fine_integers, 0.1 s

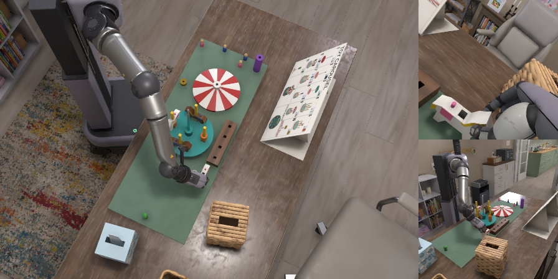R 382 -615 92, 13 22 -97, 87 -49 0, 7, tips 13 25 104, 13 52 105, 5 37 58, -8 34 52. Base. Camera 317 -1050 1671, 6 35 -93, 100 -9 4
38152,-61509,9200,-25816,-15147,-3367,717,1267,2454,10403,1292,5176,10501,537,3686,5780,-815,3384,5197,0,0,0

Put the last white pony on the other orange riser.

38154,-61389,14762,-25203,-16000,-3292,0,1377,3801,9998,1495,3853,10014,536,3683,5519,-816,3384,5016,11,21,2
